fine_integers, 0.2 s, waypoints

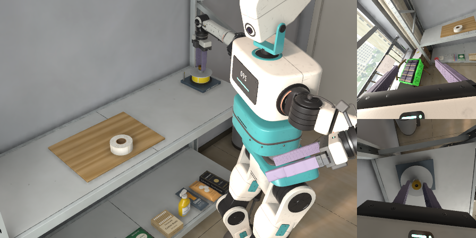R 17 -792 849, 0 0 -100, -19 98 0, 43. L 274 472 1226, 79 -35 -50, -57 -73 -39, 128. Base. Camera 727 1168 1904, -24 -80 -56, -96 29 0
1667,-79234,84918,-3056,31263,-12,4349,27365,47210,122624,-24430,11514,-15657,12800,0,0,0

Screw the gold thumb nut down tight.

1578,-79190,84918,-10139,29729,-10,4349,27357,47211,122626,-24430,11513,-15658,12800,-18,1,-2
